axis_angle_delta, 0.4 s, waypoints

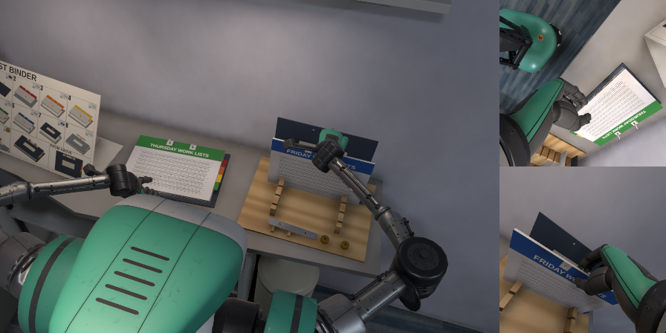R 647 -208 1067, 26 -1 -97, 96 -5 26, 9, tips 15 35 124, 24 59 125, 6 59 125, -10 40 66, -22 39 60. L 471 265 961, 88 -12 -46, 46 -6 89, 19, tips 15 -30 124, 21 -63 125, 4 -64 125, -13 -64 121, -27 -67 109. Base. Camera -248 -171 2050, 62 12 -77, 25 -97 5

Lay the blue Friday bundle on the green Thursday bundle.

right position: 0.0 0.0 0.0; gripper: 0.0; thumb: 0.0 0.4 0.0; index: 0.0 -0.9 0.0; middle: 0.0 -0.5 0.0; ring: 0.0 0.0 0.0; little: 0.0 0.0 0.0
left position: -0.4 -7.3 2.2; rotation: 0.01 -1.00 -0.01 23.9; gripper: 4.2; thumb: 0.0 1.1 0.0; index: 0.0 -1.2 0.0; middle: 0.0 -1.1 0.0; ring: 0.0 -1.2 0.0; little: 0.0 -1.1 0.0
base: 0.0 0.0 0.0
